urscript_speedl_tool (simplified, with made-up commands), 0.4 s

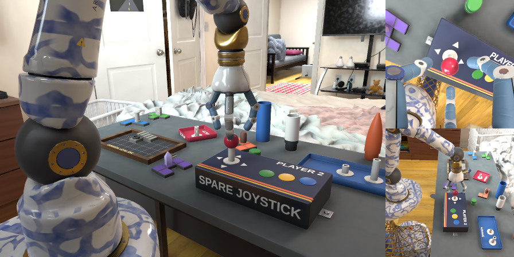R 84 219 668, 1 100 3, 74 1 -68, 66, tips 0 -40 146, 36 20 146, -34 22 146. Base. Camera 367, -1 31 95, 100 4 0

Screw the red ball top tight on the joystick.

speedl(in_tool([0.002, 0.000, -0.109, -0.08, 0.44, -0.41]), a=5)
rq_move(133)
set_thumb([0.000, 0.000, 0.000])
set_index([0.000, 0.000, 0.000])
set_middle([0.000, 0.000, 0.000])
set_base([0.000, 0.000, 0.000])
